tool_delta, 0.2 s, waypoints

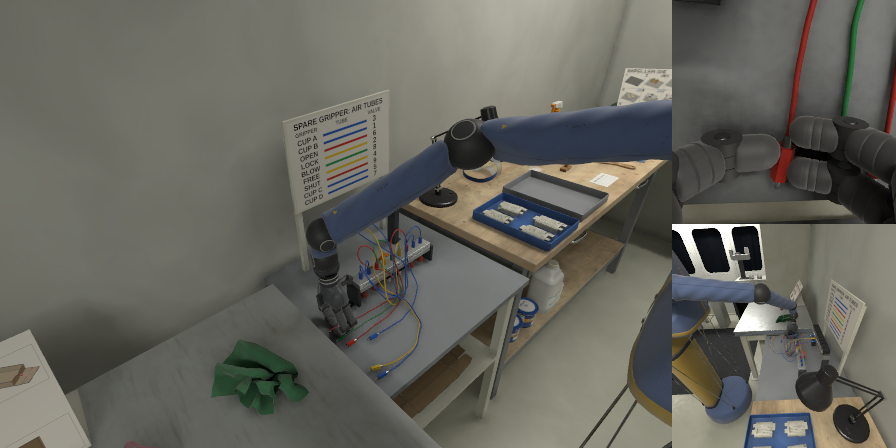R -59 936 850, 7 99 -9, 62 -12 -77, 5, tips 0 -14 159, 15 13 160, -15 13 160. Base. Camera 941, -4 54 84, 100 7 0

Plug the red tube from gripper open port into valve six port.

R500500500499500500499t500498500i500491500m500501500
